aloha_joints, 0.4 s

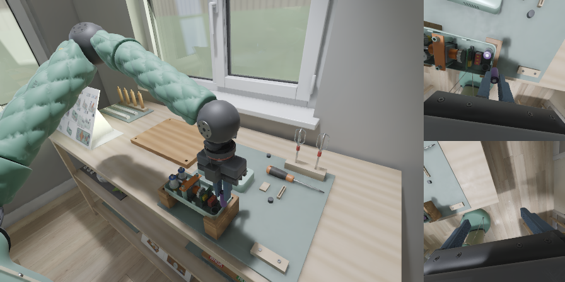R joints -3 118 22 115 -57 93 -148, 564 -478 318, 0 0 -100, 0 -100 0, 110. L joints 122 21 -105 121 115 -73 97, 540 -84 150, 0 0 -100, 10 -100 0, 16. Torso joints 453. Base. Camera 263 -335 553, 60 59 -54, 67 -74 -7
[2.132, 0.369, -1.837, 2.106, 2.005, -1.274, 1.700, 0.15, -0.052, 2.058, 0.380, 2.013, -1.002, 1.619, -2.577, 1.00, 0.453, 0.000, 0.000, 0.000]

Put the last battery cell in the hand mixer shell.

[2.130, 0.408, -1.858, 2.164, 1.983, -1.260, 1.715, 0.00, -0.053, 2.057, 0.379, 2.012, -1.003, 1.619, -2.578, 1.00, 0.452, 0.000, 0.000, 0.000]
